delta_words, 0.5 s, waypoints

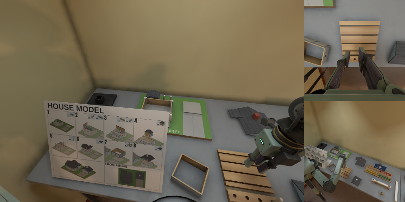R 334 434 180, 0 100 1, 99 0 -16, 24. Base. Camera 1318, 0 67 74, 100 0 0

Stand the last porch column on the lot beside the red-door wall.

R right 65 down 20 near 86 tipaway 0 B500500500
